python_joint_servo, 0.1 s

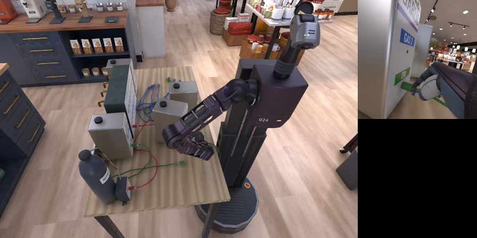R joints 46 55 -139 113 -96 74 85, -35 -325 917, -47 -52 -71, -88 21 42, 0, tips 10 31 104, 13 46 106, 5 37 58, -9 35 52, -18 34 47. Torso joints 834. Base. Camera 715 -347 1830, -70 -4 -71, -6 100 0
arm.servo_j([0.809, 0.953, -2.425, 1.972, -1.679, 1.288, 1.478])
arm.gripper.move(0.000)
arm.move_thumb(0.010, 0.031, 0.104)
arm.move_index(0.013, 0.046, 0.106)
arm.move_middle(0.005, 0.037, 0.058)
arm.move_ring(-0.009, 0.035, 0.052)
arm.move_little(-0.018, 0.034, 0.047)
torso.move(0.834)
base.move(0.000, 0.000, 0.000)

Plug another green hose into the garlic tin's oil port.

arm.servo_j([0.806, 0.962, -2.434, 1.953, -1.691, 1.287, 1.458])
arm.move_thumb(0.013, 0.040, 0.102)
arm.move_index(0.016, 0.034, 0.102)
